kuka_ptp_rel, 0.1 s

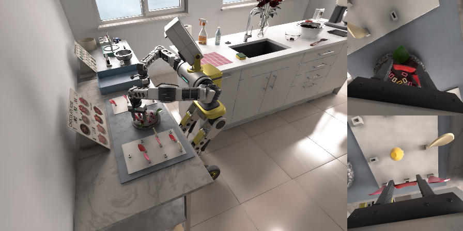R joints 102 84 -103 129 -89 89 -135, 317 -328 84, -1 0 -100, -1 -100 0, 58. L joints 112 8 -118 85 112 -71 118, 459 16 90, 3 5 -100, 77 -64 -1, 64. Torso joints 322. Base. Camera 569 965 895, -27 -71 -65, -92 39 -5

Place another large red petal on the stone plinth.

R: PTP_REL {A1 0.39, A2 -0.22, A3 0.49, A4 -0.07, A5 0.60, A6 0.61, A7 1.14}
R: GRIP(53.9)
L: PTP_REL {A1 0.23, A2 0.31, A3 0.10, A4 0.22, A5 0.08, A6 -0.18, A7 -0.11}
L: GRIP(72.6)
